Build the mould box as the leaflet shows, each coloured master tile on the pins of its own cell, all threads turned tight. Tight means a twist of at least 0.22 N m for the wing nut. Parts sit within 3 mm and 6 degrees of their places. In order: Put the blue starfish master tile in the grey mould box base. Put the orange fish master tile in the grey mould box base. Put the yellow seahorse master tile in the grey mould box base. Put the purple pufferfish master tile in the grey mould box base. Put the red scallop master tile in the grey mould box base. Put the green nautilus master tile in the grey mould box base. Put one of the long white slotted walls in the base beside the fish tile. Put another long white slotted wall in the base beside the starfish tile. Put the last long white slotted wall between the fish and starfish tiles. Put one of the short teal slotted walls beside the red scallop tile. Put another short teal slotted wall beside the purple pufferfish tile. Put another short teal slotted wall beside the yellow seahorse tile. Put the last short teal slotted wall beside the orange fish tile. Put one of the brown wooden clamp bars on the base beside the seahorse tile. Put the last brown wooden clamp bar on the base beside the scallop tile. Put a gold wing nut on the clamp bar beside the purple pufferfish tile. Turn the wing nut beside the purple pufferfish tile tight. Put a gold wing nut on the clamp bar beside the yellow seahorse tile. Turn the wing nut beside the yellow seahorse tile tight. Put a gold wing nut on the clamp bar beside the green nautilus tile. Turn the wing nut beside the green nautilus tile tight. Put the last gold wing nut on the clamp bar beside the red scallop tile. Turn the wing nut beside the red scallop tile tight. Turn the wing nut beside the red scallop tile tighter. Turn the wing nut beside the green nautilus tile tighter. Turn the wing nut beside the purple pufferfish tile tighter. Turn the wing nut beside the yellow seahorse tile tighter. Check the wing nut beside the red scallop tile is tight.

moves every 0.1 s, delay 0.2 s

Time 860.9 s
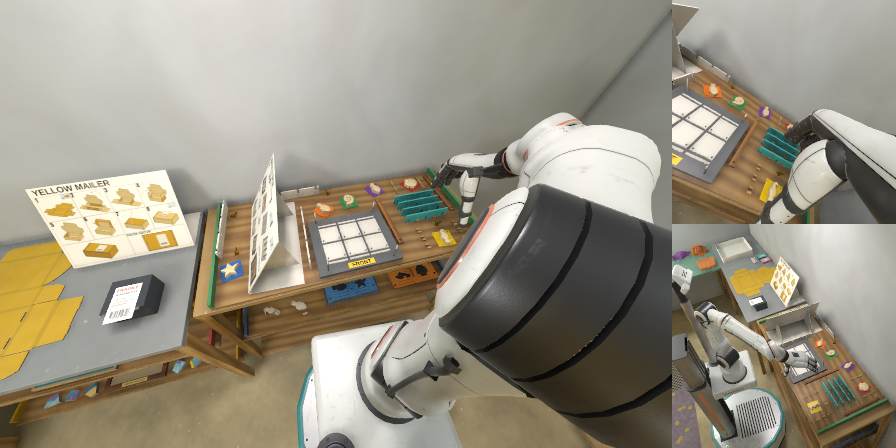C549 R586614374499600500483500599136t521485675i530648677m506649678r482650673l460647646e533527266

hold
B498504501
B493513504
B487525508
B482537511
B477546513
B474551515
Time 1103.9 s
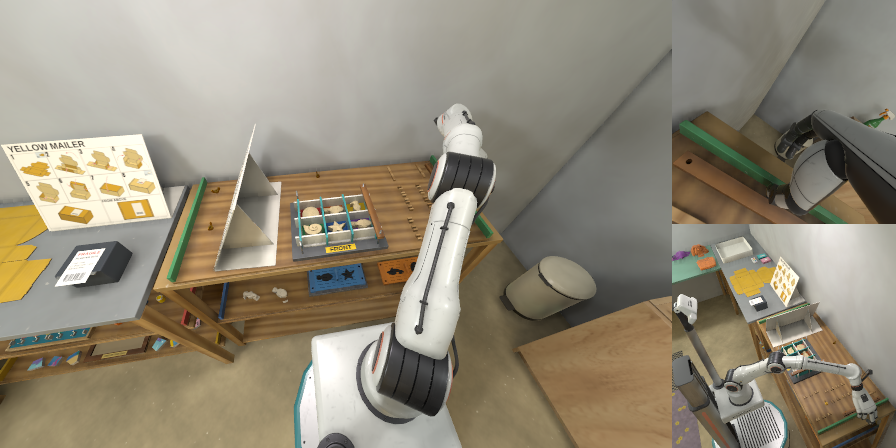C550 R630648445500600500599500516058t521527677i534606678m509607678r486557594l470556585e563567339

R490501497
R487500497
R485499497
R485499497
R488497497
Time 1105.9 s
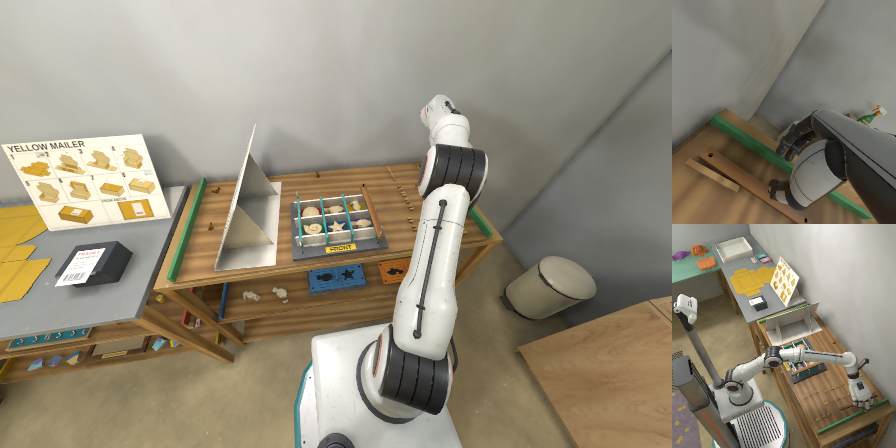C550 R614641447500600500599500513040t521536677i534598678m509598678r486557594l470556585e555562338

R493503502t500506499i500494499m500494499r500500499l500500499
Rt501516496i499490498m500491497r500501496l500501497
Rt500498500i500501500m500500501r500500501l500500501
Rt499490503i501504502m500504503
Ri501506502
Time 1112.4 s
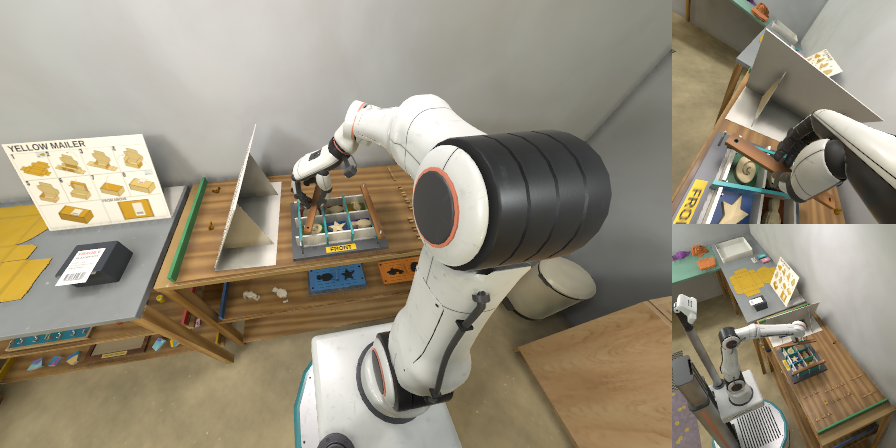C550 R482624381500600501400500508015t521548676i534584678m509585677r486560580l469559572e534528286

R483507491498489501500
R492507495499494501500
R497503497
hold
R501499500499500501500
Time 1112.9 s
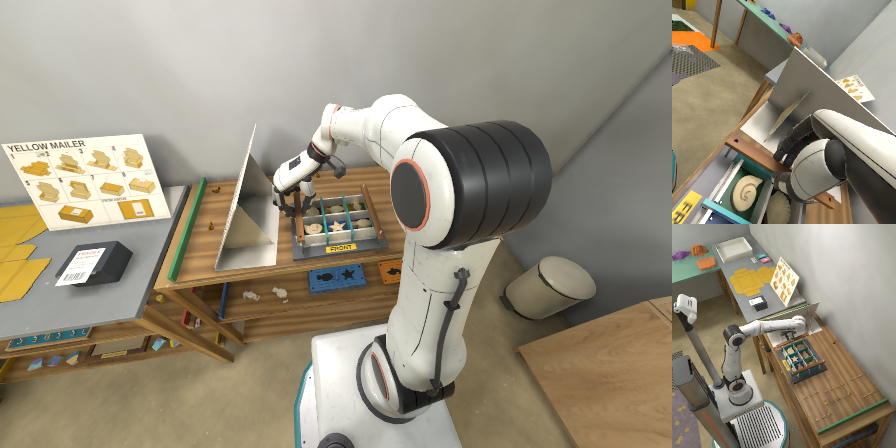C550 R472627375500600500401500484015t521548676i534584678m509585677r486560580l469559572e531530292

hold
hold
R501501499500501500500
R501504498500502500500
R500504498
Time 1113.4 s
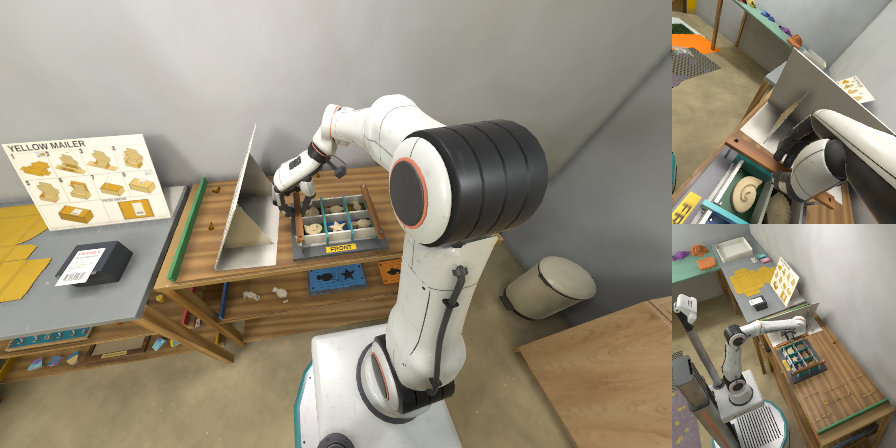C550 R472627376499600499401499484015t521548676i534584678m509585677r486560580l469559572e530530293

R500503499500501499500
R501502500
R502501500501500500500
hold
R500499500
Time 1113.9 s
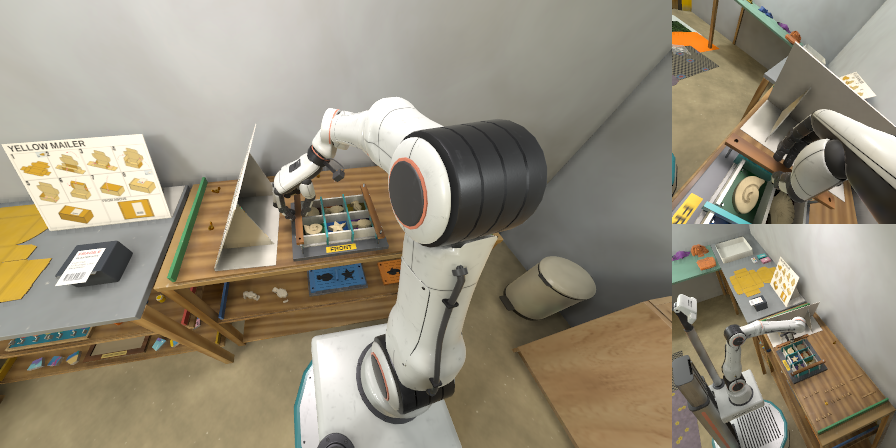C550 R472629375500600498401500486015t521548676i534584678m509585677r486560580l469559572e530530293

R500500499
R500500499
R501500498
hold
R501500499
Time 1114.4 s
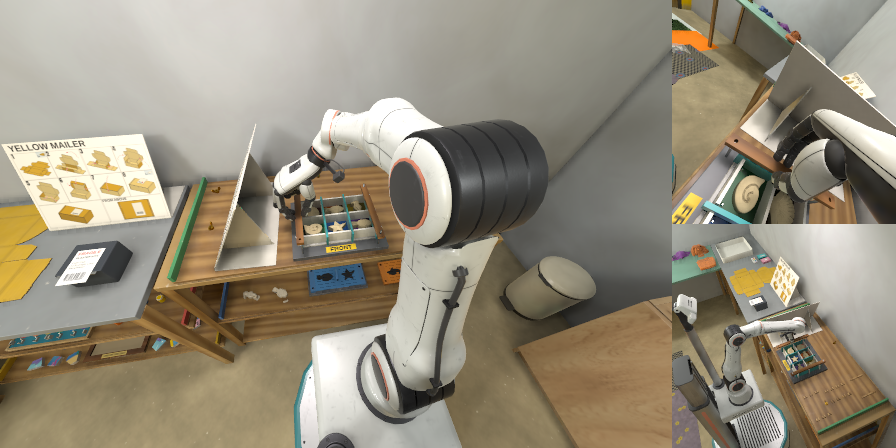C550 R472630375500600499401500486015t521548676i534584678m509585677r486560580l469559572e530530293

R501501500
R501501500
R501501500
hold
R501500499
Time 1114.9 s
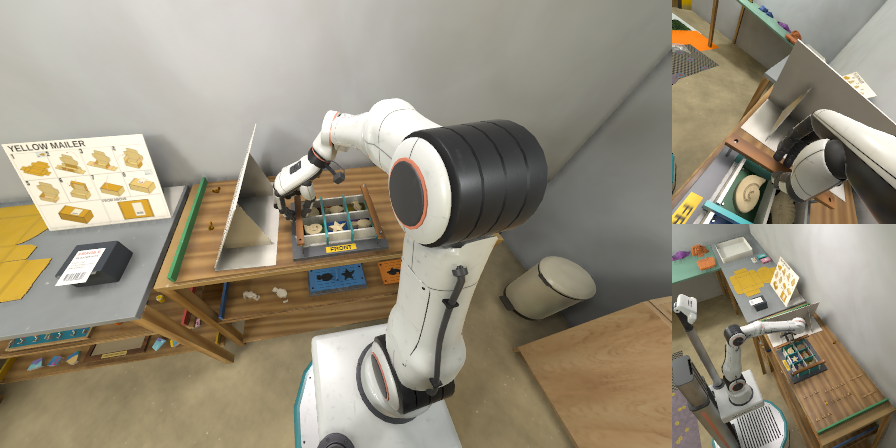C550 R472630375500600499401500486015t521548676i534584678m509585677r486560580l469559572e530530293

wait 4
R501499499
R502499499
hold
hold
R501505499
R502510499
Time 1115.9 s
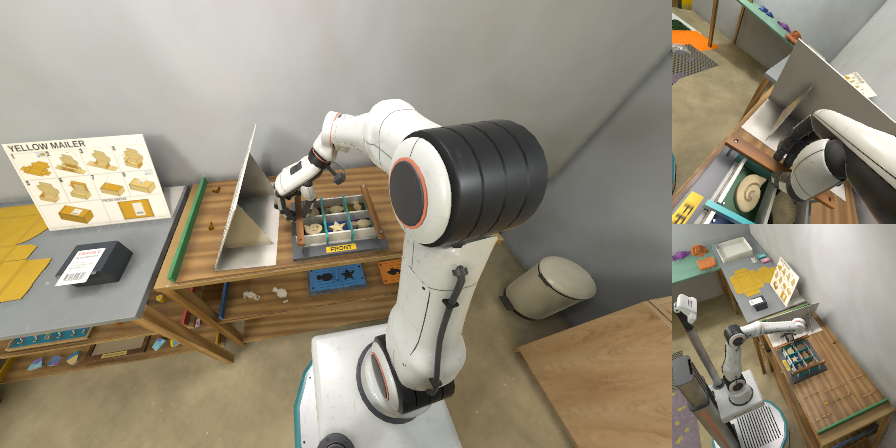C550 R472631375500600499401500486015t521548676i534584678m509585677r486560580l469559572e530530293

R502510500
R502506500
R502503500
hold
hold
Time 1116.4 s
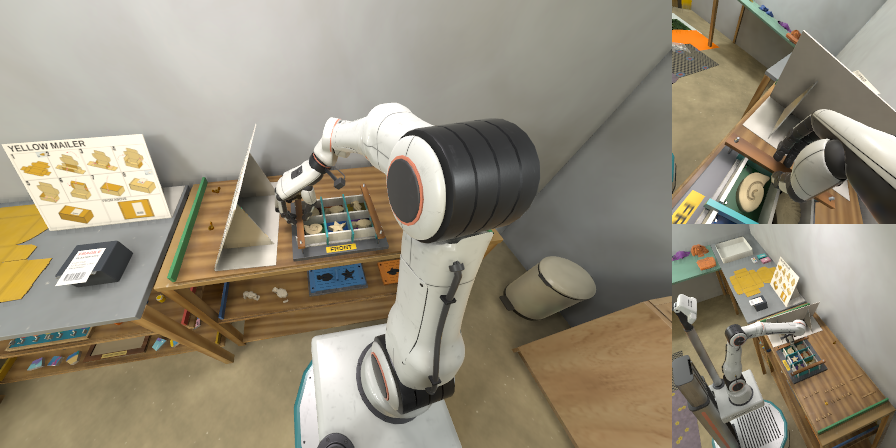C550 R472634375500600499401500486015t521548676i534585678m509585677r486560580l469559572e530530294

Rt502518495i498490497m500492497
Rt500499500i500499500m500499500
Ri500501500m500501500
Rt500499500i500501500m500501500
Rt500499500i500502500m500502500
R501500499t500498500i500502500m500502500
Rt500493500i499506500m500506500r500500504l501498505
Rt501494500i499506499m500506500r500498505l500498504
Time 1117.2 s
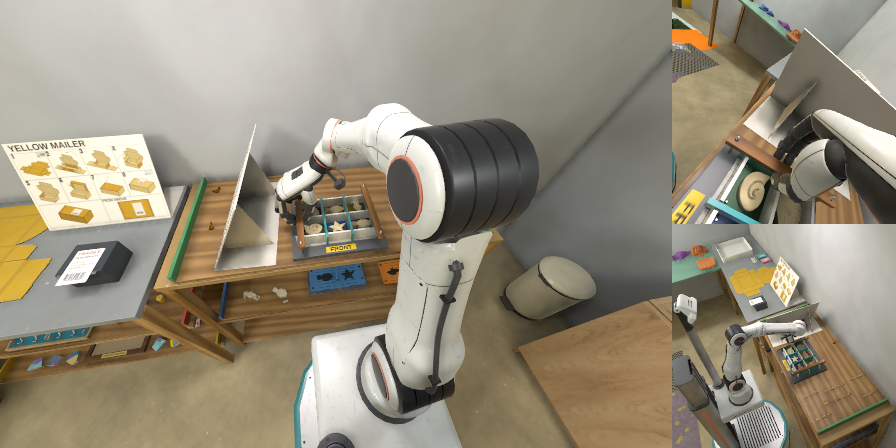C550 R472635375500600499401500486020t521546677i534587678m509588678r486560580l469559572e530530295

Ri500503500m500503500r500496506l501498508
Rr500498507l500499505
Rm500499500r500499506l500500504
Rr500501505l500500502
Rr500500503l501500502
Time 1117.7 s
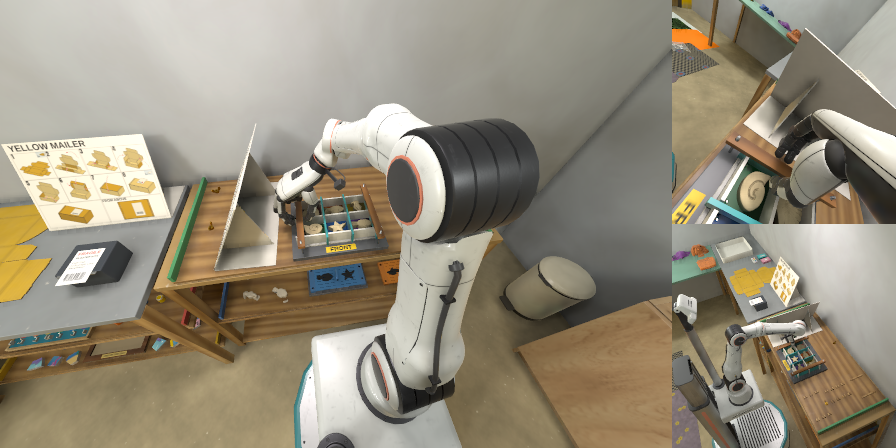C550 R472635375500600499401500486033t521540677i534593678m509594678r486557588l469556580e530530294

Rr500500502l501500502
Rl500499502
R501497499
R501494499r500500501l501499501
R501491500l501500501
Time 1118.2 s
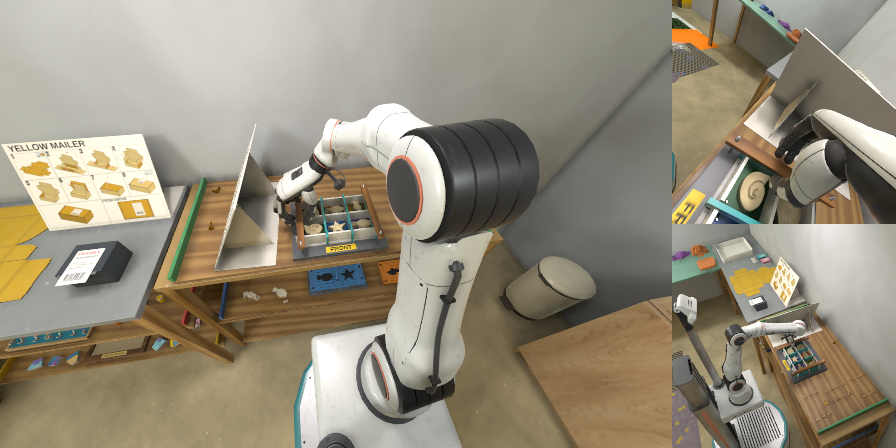C550 R472635375500600499401500486032t521539677i534593678m509594678r486557593l469556584e530530294

R501491500
R501493499
R500496499
hold
hold
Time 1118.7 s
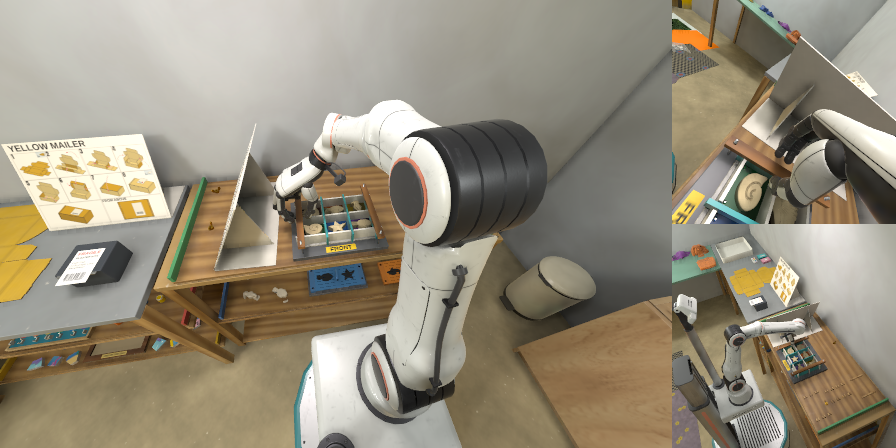C550 R472631375500600499401500486032t521539677i534593678m509594678r486557594l470556585e530530293

hold
Rt500499500i500503500m500499500
Rt499487503i498516503m499488492
Rt499468503i496532503m498470466
Rt500457500i492544499m499470442
Rt501464497i493536495m501486449
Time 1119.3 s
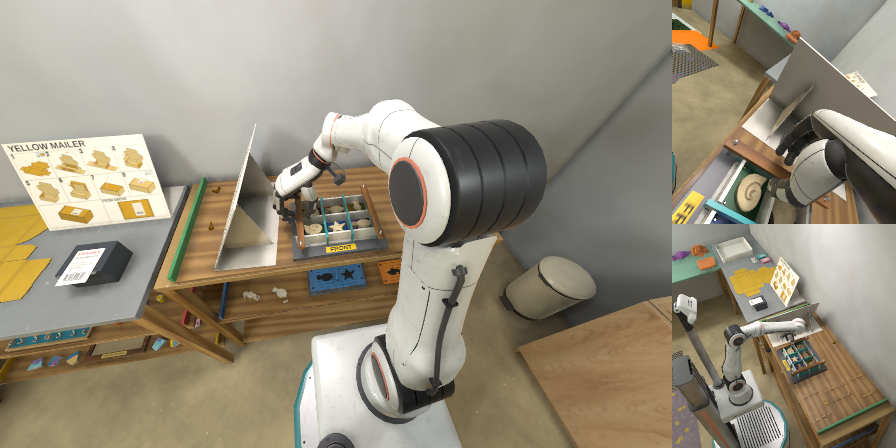C550 R472631375500600499401500486042t521531679i533605681m508584671r486557594l470556585e530530293

Rt501477496i492519495m502500469
Rm501501487
Rm500500494
hold
R502498500t500510501i500495501
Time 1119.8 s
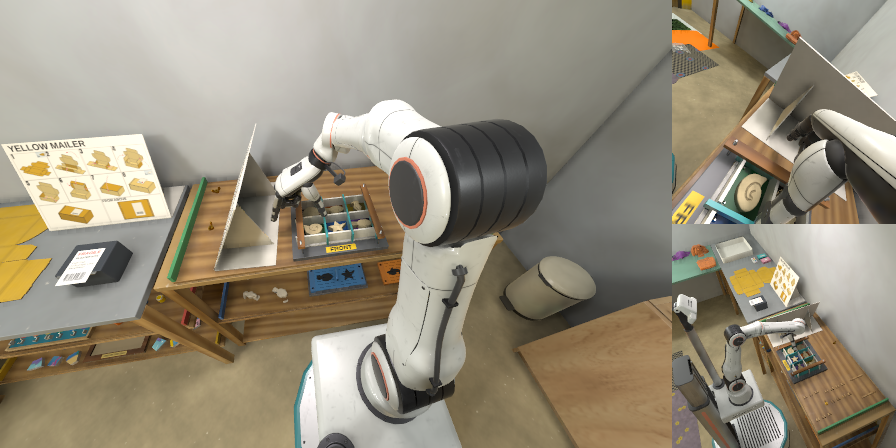C550 R472631375500600499401500486098t521485675i522648676m509562607r486557594l470556585e530530293

R505495500500501500500t500516502i500490502
R509493501500503500500t500515501i500488501
R514494501500504501500t500512500i500487500
R519495502500506501500t500511500i500489500
R524496504500507500500t500512500i500488500
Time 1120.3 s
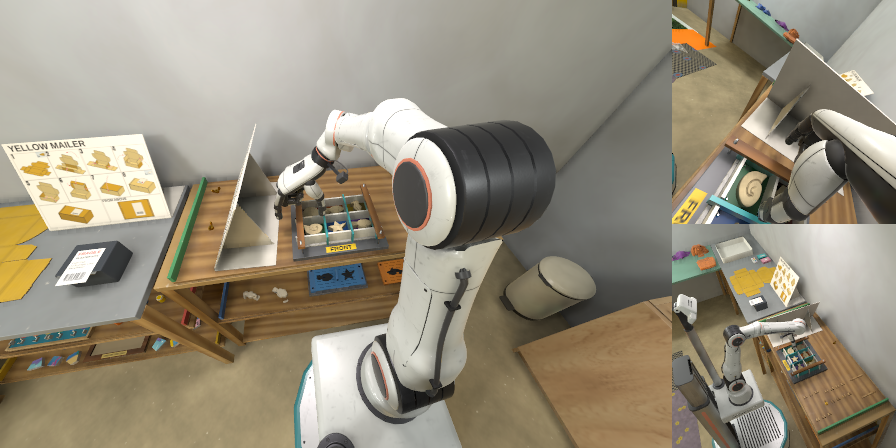C550 R475630376500600499401500489075t522502677i522635678m509561606r486557594l470556585e531529292

R528498504500509500500t500512500i500488500
R531499505500510501500t500509500i500488500
R535499506500511501500t500509500i500488500
R537499506500512500500t500509500i500488500
R538499506500512500500t500509500i500488500
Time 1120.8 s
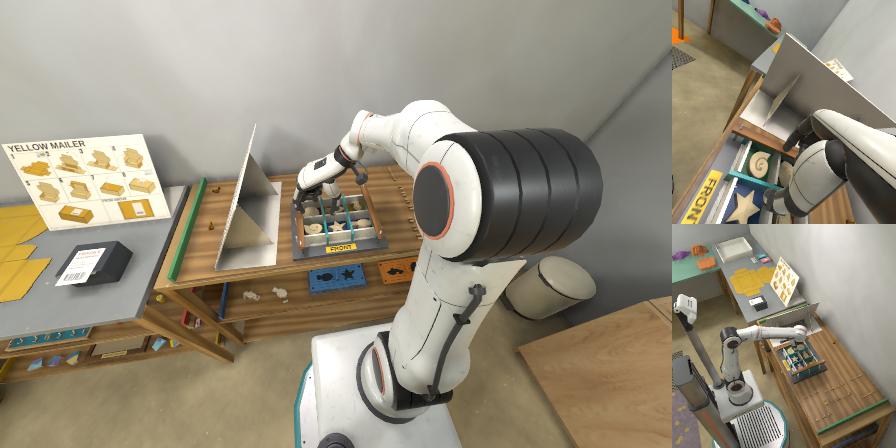C550 R489628379497600499400497505048t522519677i522615678m509561606r486557594l470556585e535528287

R538500506500512500500t500509500i500488500
R539500506500512500500t500510500i500488500
R538500506500512500500t500511500i500488500
R539500506500512499500t499512500i500488500
R538500506501512499500t500512500i500494500
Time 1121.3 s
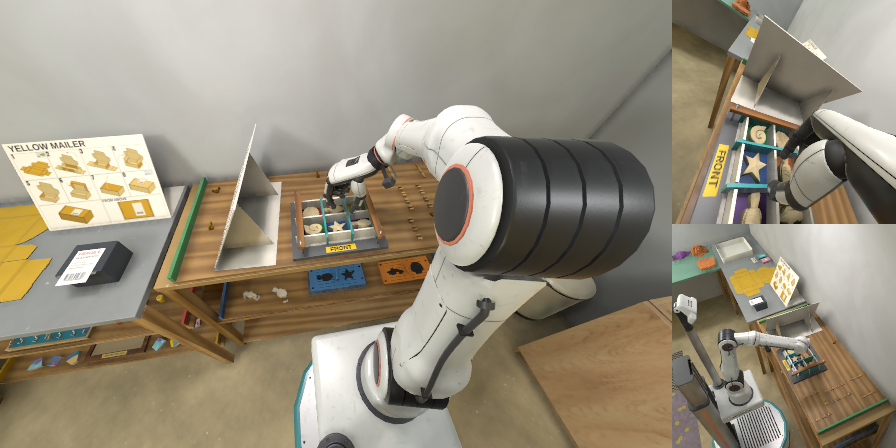C550 R507628382495600500404496526025t522533677i522597678m509561605r486557594l470556585e538527283

R538499506501512500500t500503499i500496499
R538499506500512500500t501512496i502485496m500500497r500501497l500500497
R538500506500512499500t500501499i500498499m500501500r499500500l500499500
R537500506501512499500t501509498i501494498m500500498r500500498l500500499
R537500506501512500500t501514496i502490496m500500495r500500496l501501497
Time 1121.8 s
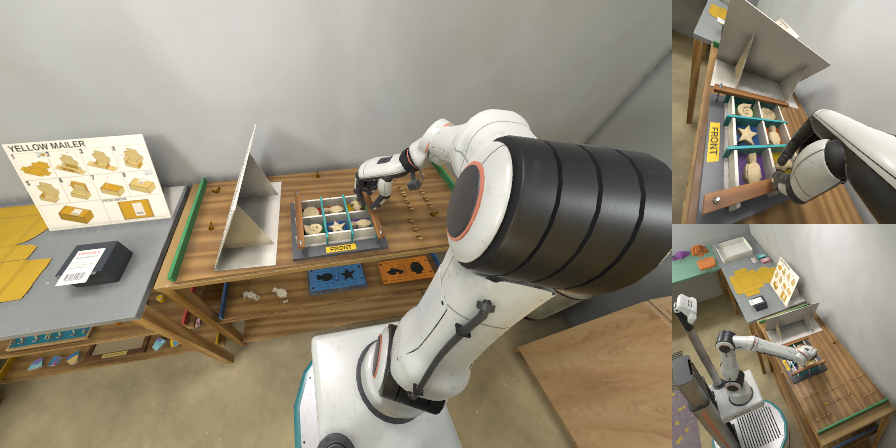C550 R530628386494600501414494550000t522551675i523578676m509561604r486557592l470556583e540527282

R537500506501512500500t501516495i502486495m500500495
R538500506500513499500t500509497i501492497m500500495r500500496l501501496
R538500506500512499500t499490504i498511504m500499505r500500503l500500503
R538500507501512500500t499490503i498512504m500499505r499500503l500499502
R537499507501512500500l500500502
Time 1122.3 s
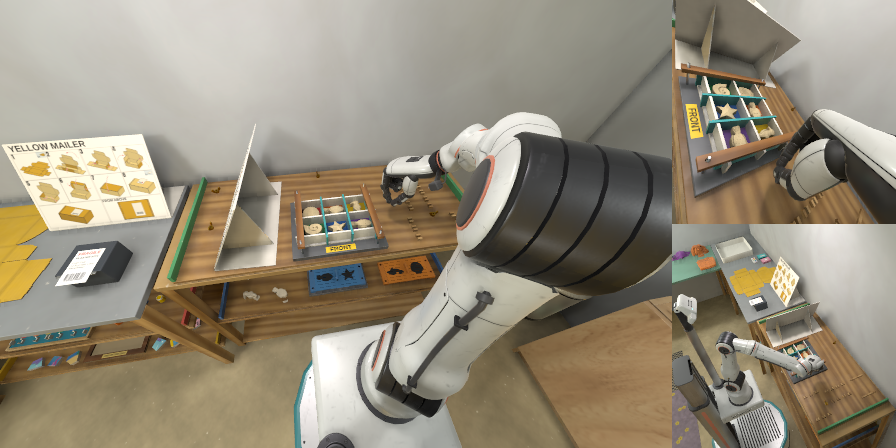C550 R551629390494600503428493569000t522557673i524574675m509562599r486557588l470557579e542528282

R537499506501512499500m500501502r500500503l500500502
R537500506501513499500
R537500506501513499500
R537499506501512499500
R537500506501512499500
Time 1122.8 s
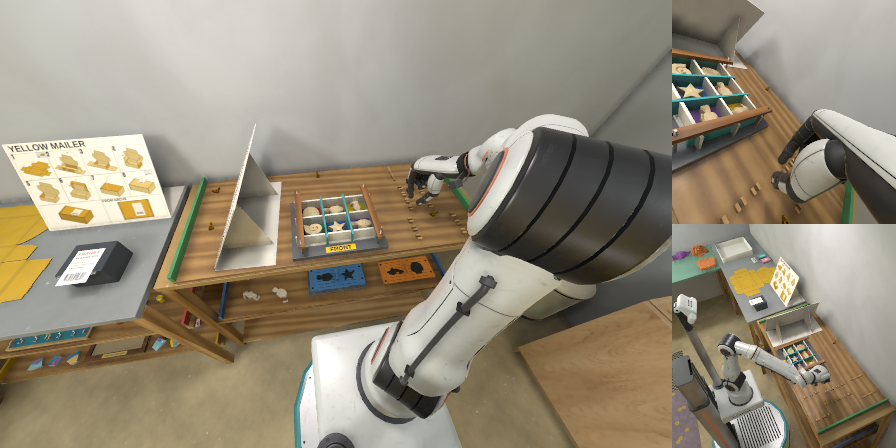C550 R572629394493600506447491584005t521548676i522586678m509562605r486557594l469556584e546528285

R536502506501512499500
R533506506501511499500
R529510505501510499500
R522515504501508499500
R515519502501505499500
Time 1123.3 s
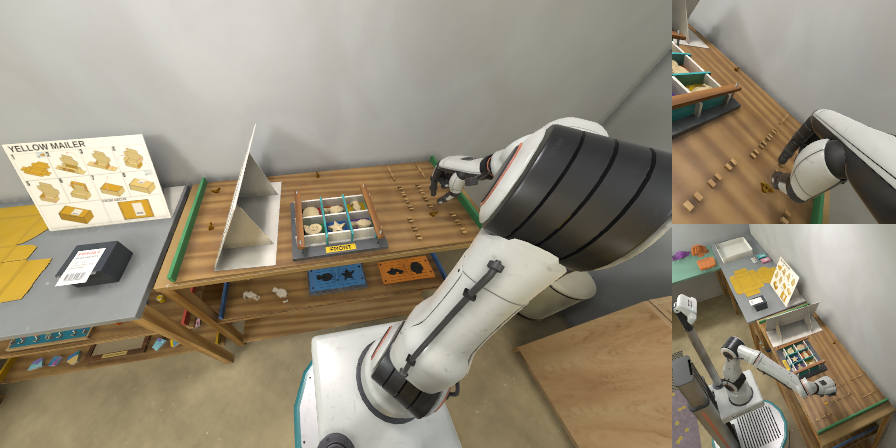C550 R592631398494600508466490594005t521548676i522586678m509562606r486557594l469556584e552530289

R509520502501503499500
R504518501501502499500
R501514500
R499510499
R499506499
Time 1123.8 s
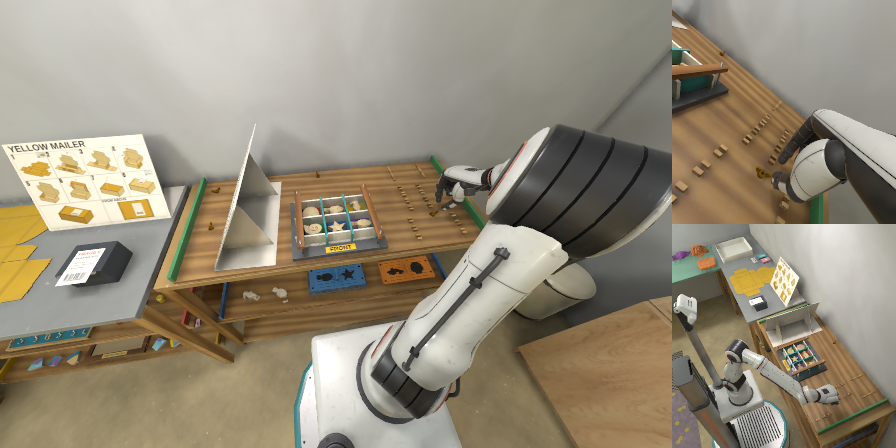C550 R598641399495599509474490596005t521548676i522586678m509562606r486557594l469556584e556532293

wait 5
R499499500
hold
R499499500
hold
hold
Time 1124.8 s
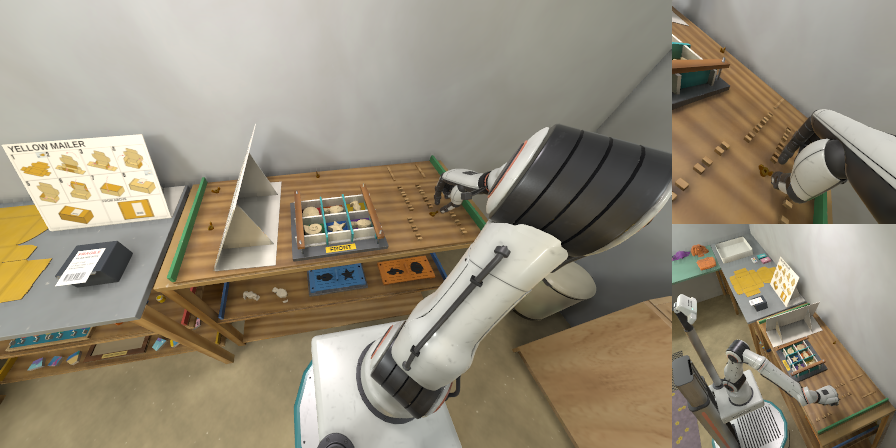C550 R598643400496599510474489596005t521548676i522586678m509562606r486557594l469556584e557532294

R499507499500501499500t500498501i500502500
R498515499500503499500
R498517499t500499500
R500513499
R500507499
hold
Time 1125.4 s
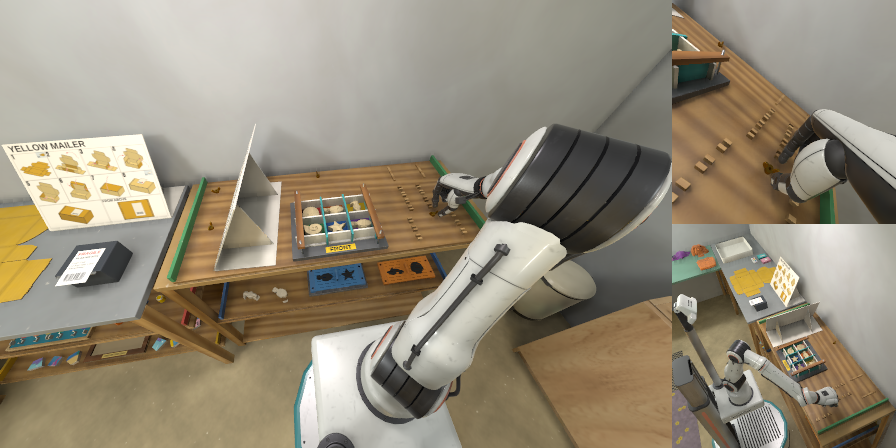C550 R598648400497599510476490597007t521546677i522587678m509562606r486557594l469556584e557533295

hold
Rt500503500i500497500
Rt500505500i500495500
Rt500505500i500495500
Rt500505500i501495500
Rt500504500i501495500
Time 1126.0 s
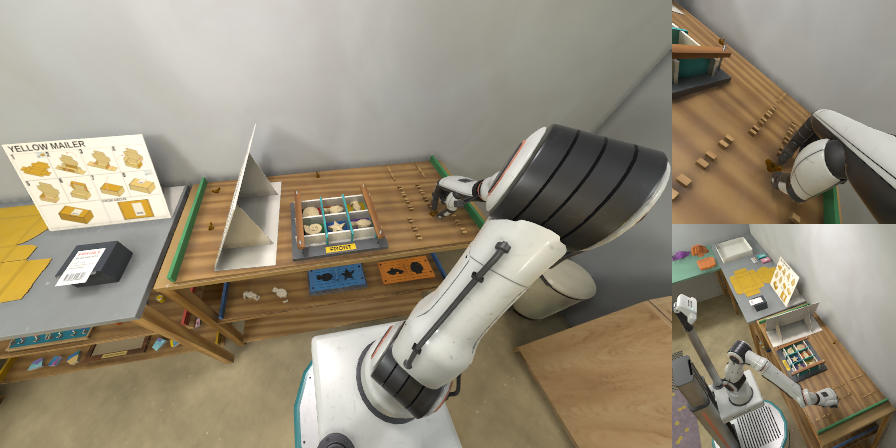C550 R598650399497599510476490597003t521549677i522584679m509562606r486557594l469556584e558533296

Rt500504500i501495500
Rt500504500i500494500
Rt500505500
Rt500503499i501495498
Rt501510496i502488495m500500496r500500497l501500498
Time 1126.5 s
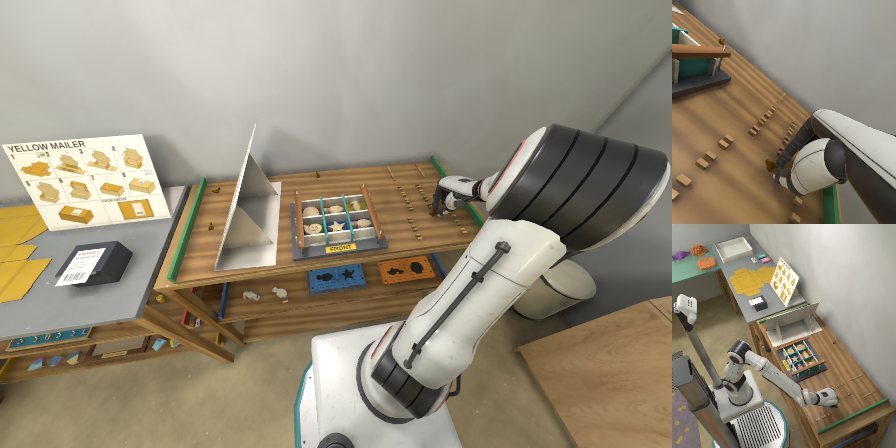C550 R598650400497599510476490597000t521555677i523578679m509562606r486557594l469556584e558533296

Rt502516494i503482493m500499495r500500496l501501496
R499500500t502519493i503481493m500500495r500500496
Rm500500495r500500496l501501496
Rm500500496r500500496l501501497
R500499499m500500496r500501496l500501497
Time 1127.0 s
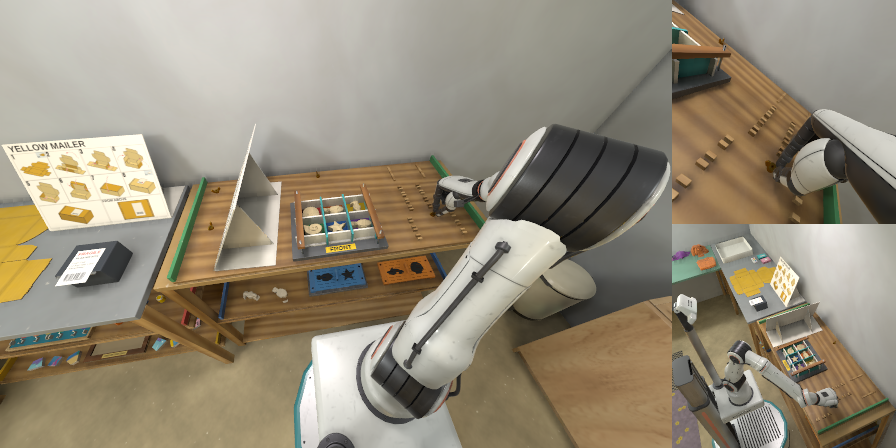C550 R598650400497599510476490597000t521556676i523575678m509562601r486557590l470557581e558533296

Rm500500496r500501496l500501497
Rm500500496r500501496l500501497
R499498499m500500496r499501496l500501497
R499492500m500501496r499501497l500501497
R500484500
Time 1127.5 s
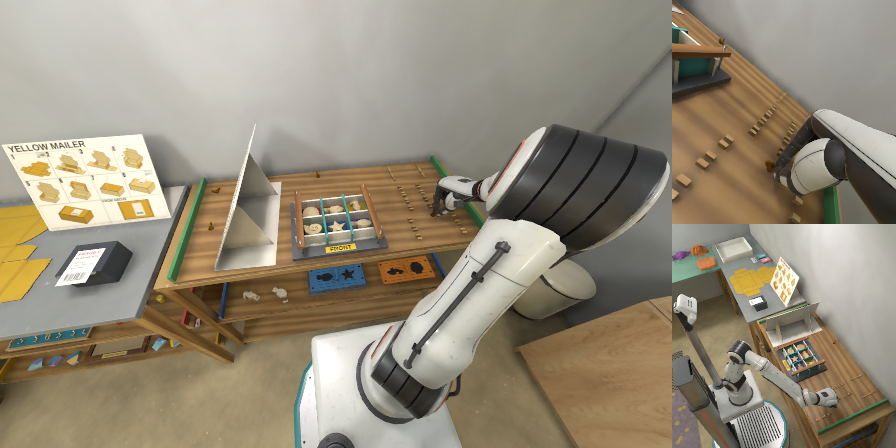C550 R598650400497599510476490597000t521557676i523575678m509562594r486558584l470559575e558533296

R500475499m500501498r500502498
R499467499
R496461498500499500500
R491460494500497500500
R479466487499494500500
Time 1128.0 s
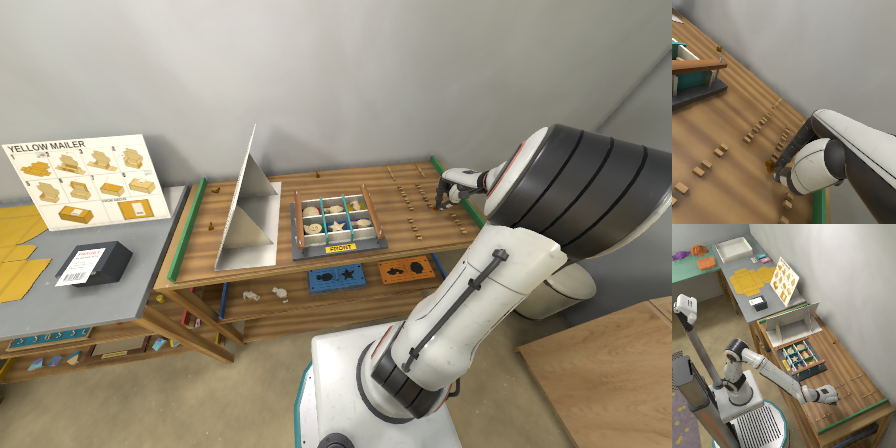C550 R598640400497599510476489597000t521557676i523575678m509564589r486560580l469560572e555531292

R467472481499490501500
R458484476499487501500
R454494473499485501500
R452500472499485501500
R450501471499484501500
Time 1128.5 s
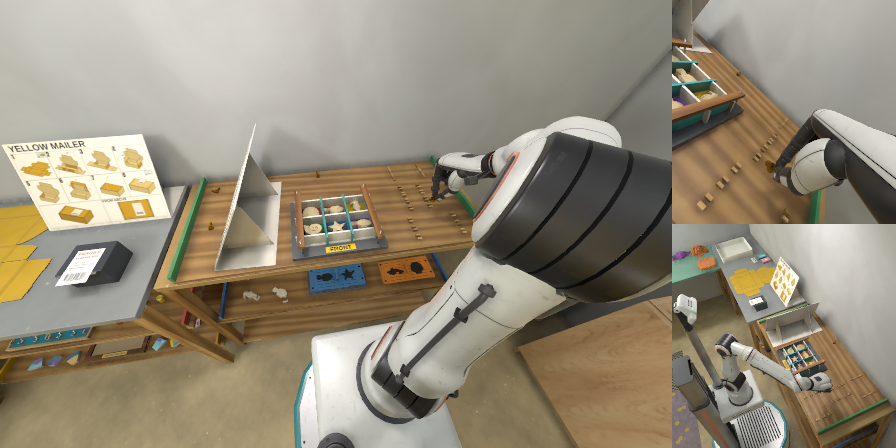C550 R584624392496599510463489592000t521557676i523575678m509564589r486560580l469560572e545527280

R450500471499484501500
R451500471499484502500
R454501472499485502500
R457502475498486502500
R464503479498489501500
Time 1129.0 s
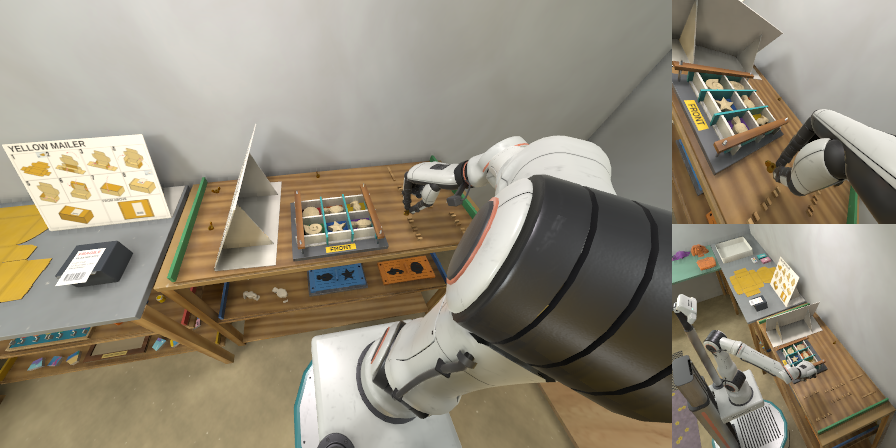C549 R558624376495599509438490578000t521557676i523575678m509564589r486560580l469560572e535527267

R471504483499491501500
R480506488499493502500
R487508493499496502500
R494505497
R498501499500499501500
